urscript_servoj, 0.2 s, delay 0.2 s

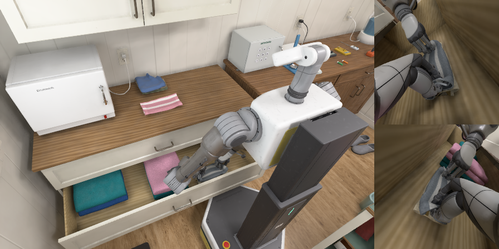R joints 37 21 -113 63 -29 0 72, 347 -6 40, 0 -3 -100, 5 100 -3, 13, tips 16 37 134, 25 65 136, 6 67 135, -11 63 132. L joints 8 34 -55 62 -86 32 85, 347 179 40, -1 3 -100, -16 99 3, 10, tips 17 -38 134, 26 -62 137, 7 -65 135, -12 -63 132. Torso joints 680. Base. Camera -358 633 1375, 63 -31 -71, -42 -91 3
servoj([0.6438, 0.3681, -1.9661, 1.1033, -0.5006, -0.0019, 1.2554]) # right
rq_move(223) # right
set_thumb([0.016, 0.037, 0.134]) # right
set_index([0.025, 0.065, 0.136]) # right
set_middle([0.006, 0.067, 0.135]) # right
set_ring([-0.011, 0.063, 0.132]) # right
servoj([0.1348, 0.5864, -0.9567, 1.0817, -1.5059, 0.5554, 1.4823]) # left
rq_move(231) # left
set_thumb([0.017, -0.038, 0.134]) # left
set_index([0.026, -0.062, 0.137]) # left
set_middle([0.007, -0.065, 0.135]) # left
set_ring([-0.012, -0.063, 0.132]) # left
set_torso([0.680])
set_base([0.000, 0.000, 0.0000])

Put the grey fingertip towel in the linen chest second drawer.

servoj([0.6504, 0.3834, -1.9709, 1.1191, -0.4995, -0.0052, 1.2571]) # right
rq_move(125) # right
set_thumb([0.013, 0.019, 0.134]) # right
set_index([0.025, 0.089, 0.135]) # right
set_middle([0.006, 0.088, 0.135]) # right
set_ring([-0.011, 0.088, 0.130]) # right
servoj([0.1341, 0.5977, -0.9555, 1.0884, -1.5048, 0.5580, 1.4842]) # left
rq_move(124) # left
set_thumb([0.013, -0.019, 0.134]) # left
set_index([0.024, -0.089, 0.134]) # left
set_middle([0.007, -0.088, 0.135]) # left
set_ring([-0.012, -0.084, 0.131]) # left
set_base([0.000, 0.000, 0.0001])
